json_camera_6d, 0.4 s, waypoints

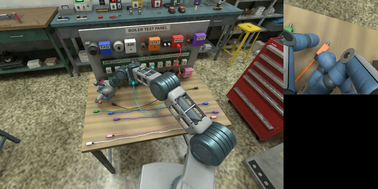R -273 18 848, -66 51 55, 25 -54 80, 6, tips 0 -39 157, -23 0 98, 0 -14 135, -1 0 151. Base. Head 9 50. Camera 697, 0 -65 -76
{"arm": {"position": [-0.273, 0.018, 0.848], "rotation": [-0.712, -0.664, -0.228, 0.251, -0.543, 0.801], "gripper": 0.006, "thumb": [0.000, -0.039, 0.157], "index": [-0.023, 0.000, 0.098], "middle": [0.000, -0.014, 0.135], "ring": [-0.001, 0.000, 0.151]}, "base": [0.000, 0.000, 0.000], "head": [0.155, 0.864]}

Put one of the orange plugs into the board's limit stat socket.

{"arm": {"position": [-0.273, 0.039, 0.872], "rotation": [-0.718, -0.655, -0.235, 0.235, -0.546, 0.804], "gripper": 0.010, "thumb": [0.000, -0.039, 0.157], "index": [-0.023, 0.000, 0.098], "middle": [0.000, -0.010, 0.140], "ring": [0.002, 0.000, 0.149]}, "base": [0.000, 0.000, 0.000], "head": [0.154, 0.864]}
